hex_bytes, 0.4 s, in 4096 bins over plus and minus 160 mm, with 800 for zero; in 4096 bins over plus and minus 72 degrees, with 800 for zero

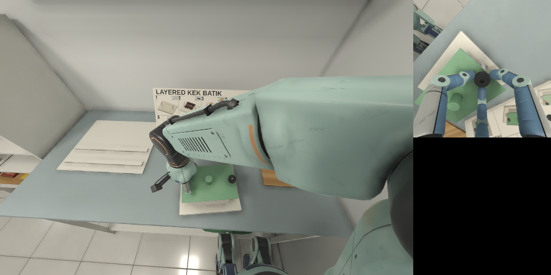R -78 489 203, 0 100 0, -33 0 94, 34, tips 0 -24 146, 22 12 147, -22 12 147. Base. Camera 1400, 0 76 64, 100 0 0

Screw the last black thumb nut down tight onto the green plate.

80080080C7FC8052B3C4B800800800800800800800800800800800800
